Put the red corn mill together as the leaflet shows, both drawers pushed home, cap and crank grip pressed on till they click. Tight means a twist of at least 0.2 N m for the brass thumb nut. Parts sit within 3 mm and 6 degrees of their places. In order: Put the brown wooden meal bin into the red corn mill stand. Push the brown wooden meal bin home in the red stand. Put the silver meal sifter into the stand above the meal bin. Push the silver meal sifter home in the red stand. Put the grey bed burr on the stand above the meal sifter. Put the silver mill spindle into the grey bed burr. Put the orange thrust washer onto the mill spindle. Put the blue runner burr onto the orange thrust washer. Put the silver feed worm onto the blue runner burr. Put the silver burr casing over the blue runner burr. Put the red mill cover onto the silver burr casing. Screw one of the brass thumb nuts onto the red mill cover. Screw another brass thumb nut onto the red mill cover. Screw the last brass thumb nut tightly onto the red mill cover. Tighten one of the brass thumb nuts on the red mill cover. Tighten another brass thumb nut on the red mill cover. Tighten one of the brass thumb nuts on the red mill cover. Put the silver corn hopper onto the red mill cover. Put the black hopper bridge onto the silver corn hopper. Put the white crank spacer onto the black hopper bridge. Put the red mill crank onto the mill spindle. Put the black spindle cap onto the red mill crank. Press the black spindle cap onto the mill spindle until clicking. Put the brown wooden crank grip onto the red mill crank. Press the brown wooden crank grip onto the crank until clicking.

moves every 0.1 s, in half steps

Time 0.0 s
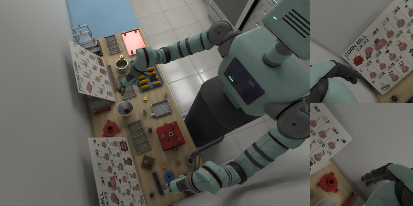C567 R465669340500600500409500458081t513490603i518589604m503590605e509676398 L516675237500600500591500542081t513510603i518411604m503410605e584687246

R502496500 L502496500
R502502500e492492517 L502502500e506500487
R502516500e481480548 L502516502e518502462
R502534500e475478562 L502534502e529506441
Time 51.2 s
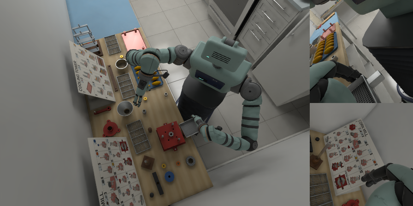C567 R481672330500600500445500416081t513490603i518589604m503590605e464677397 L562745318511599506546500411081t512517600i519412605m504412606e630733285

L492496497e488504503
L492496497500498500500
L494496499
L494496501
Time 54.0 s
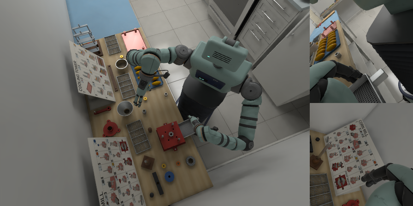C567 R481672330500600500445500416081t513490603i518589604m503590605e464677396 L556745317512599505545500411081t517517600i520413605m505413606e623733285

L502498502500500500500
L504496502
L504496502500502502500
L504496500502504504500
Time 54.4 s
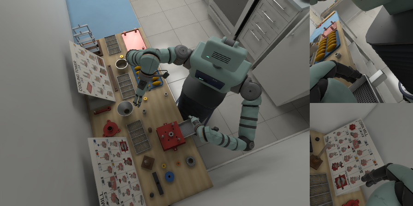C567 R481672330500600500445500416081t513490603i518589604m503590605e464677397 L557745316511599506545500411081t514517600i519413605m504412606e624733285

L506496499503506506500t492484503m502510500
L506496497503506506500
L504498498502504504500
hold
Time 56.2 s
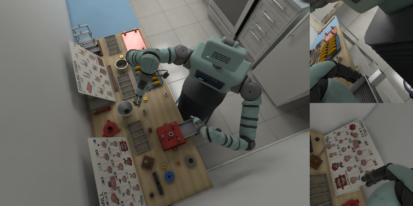C567 R481672330500600500445500416081t513490603i518589604m503590605e464677397 L558745316502600505541503409081t512517600i518413605m504412606e628736286

Lt499484504i499515503
L502496500500502502500
L502496500500502504500
L502498500499500506500
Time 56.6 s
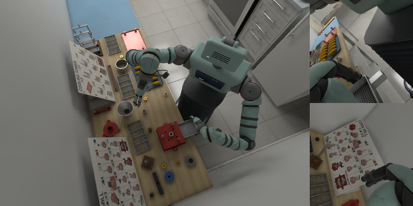C567 R481672330500600500445500416081t513490603i518589604m503590605e464677397 L558745316501600505541504409081t512517600i518414605m504413607e628736287

L502498500499500506500
L500496500
L496496500498500502500
L494498497
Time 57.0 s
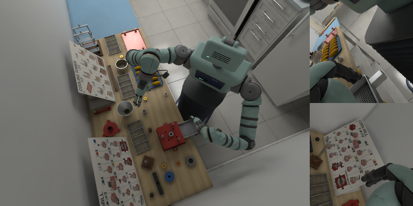C567 R481672330500600500445500416081t513490603i518589604m503590605e464677397 L558745315498600504540504409081t512517600i518414605m504413607e628737287

L492498497
L492496499e485506504
L492496499t500483504i499513503m500509501
L492496497500500500500
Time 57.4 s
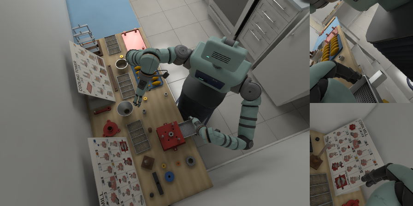C567 R481672330500600500445500416081t513490603i518589604m503590605e464677397 L555745314498600504541504409081t513517600i518414605m504413607e626738288

L492496497
L494498497
hold
hold
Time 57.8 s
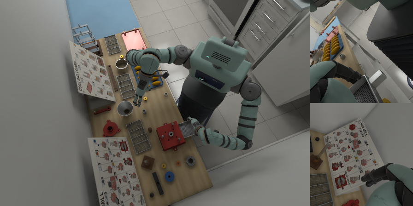C567 R481672330500600500445500416081t513490603i518589604m503590605e464677397 L554745314499600504540504409081t513517600i518413605m504412607e625737287

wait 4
L504496500
hold
L502496502
L502496502500500500500
L500496500
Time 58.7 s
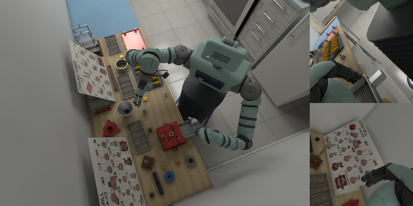C567 R481672330500600500445500416081t513490603i518589604m503590605e464677397 L554745314499600504540504409081t513517600i518413605m504412607e625737287

L490496497500500498500
L483498494502502498500
L475498491502502498500
L469496489
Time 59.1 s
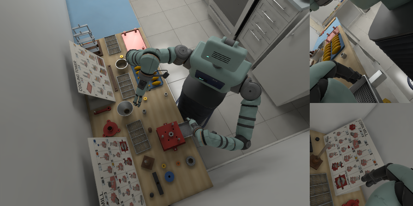C567 R481672330500600500445500416081t513490603i518589604m503590605e464677397 L550745312500600506540505408081t513517600i518413605m504412607e621736287

L463496488
L459498485498500500500
L461498486
L467498488500500500500
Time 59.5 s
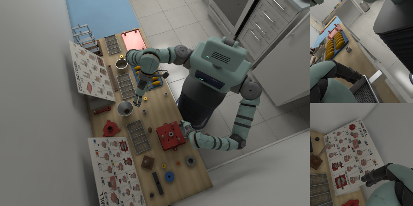C567 R481672330500600500445500416081t513490603i518589604m503590605e464677397 L542745309501600505539504408081t513517600i518413605m504412607e613733288

L482498496
hold
hold
hold
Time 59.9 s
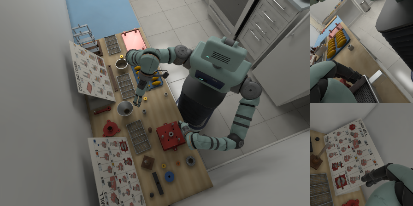C567 R481672330500600500445500416081t513490603i518589604m503590605e464677397 L539746308502600506539505408081t513517600i518413605m504412607e611733288

L502496500t499487503i500510502m499507500
Lt500496501i500503501m500502500
Lt500501500i500499500m500499500
L502494500t500502499i500499500m500499500
